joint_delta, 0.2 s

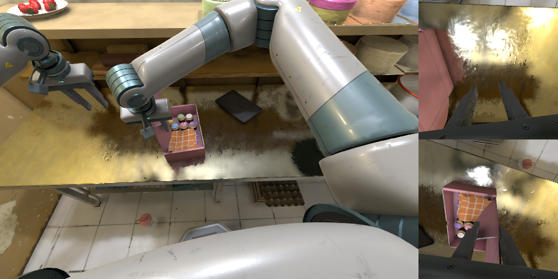R joints 104 2 -103 112 79 -80 112, 521 95 218, 34 -1 -94, 2 100 0, 41. L joints 78 51 -64 108 -105 99 -128, 641 312 267, 26 0 -97, -1 100 0, 48. Torso joints 767. Base. Head -12 54. Camera 127 -12 662, 57 -12 -81, -20 -98 0

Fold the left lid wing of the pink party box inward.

R500497498490498500494496 B500500500
